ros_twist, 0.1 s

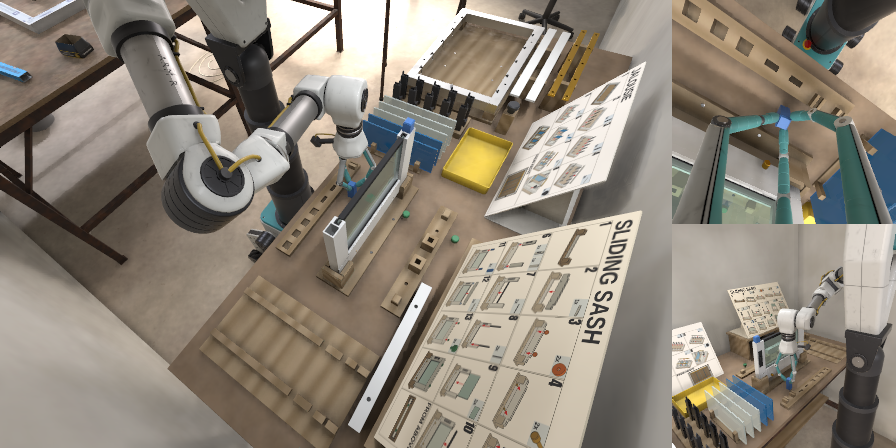R 320 -52 858, 0 0 -100, 1 100 0, 19, tips 0 -15 198, 15 9 199, -14 8 199. Base. Camera 610 -532 1590, -31 40 -86, 86 51 -7

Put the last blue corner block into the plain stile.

twist: {linear: {x: 0.005, y: -0.002, z: 0.120}, angular: {x: 0.00, y: 0.00, z: 0.00}}
gripper: {position: 0.004}
thumb: {thumb_x: 0.000, thumb_y: 0.000, thumb_z: 0.000}
index: {index_x: 0.000, index_y: 0.000, index_z: 0.000}
middle: {middle_x: 0.000, middle_y: 0.000, middle_z: 0.000}
cmd_vel: {linear: {x: 0.000, y: 0.000}, angular: {z: 0.00}}
